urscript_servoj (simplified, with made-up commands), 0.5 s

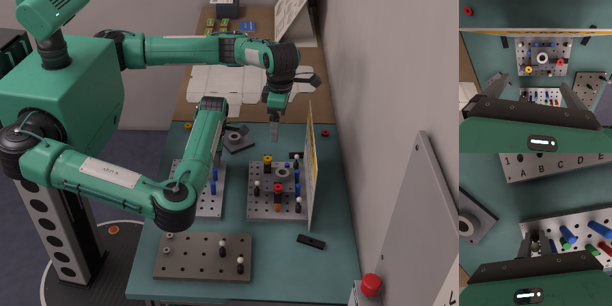R joints 80 7 -89 102 -100 92 -96, 459 92 898, 0 0 -100, 18 -98 0, 16. L joints 88 17 -64 79 82 -114 60, 651 69 1098, 0 0 -100, 0 -100 0, 110. Torso joints 605. Camera 790 -939 1886, -20 72 -66, 97 24 -3
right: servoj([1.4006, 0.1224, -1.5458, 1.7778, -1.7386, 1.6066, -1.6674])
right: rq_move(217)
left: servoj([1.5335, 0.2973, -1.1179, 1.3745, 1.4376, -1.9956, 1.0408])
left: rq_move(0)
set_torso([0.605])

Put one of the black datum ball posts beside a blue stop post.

right: servoj([1.3971, 0.1225, -1.5509, 1.7765, -1.7444, 1.6018, -1.6680])
right: rq_move(254)
left: servoj([1.5448, 0.3270, -1.1426, 1.4059, 1.4684, -1.9796, 1.0528])
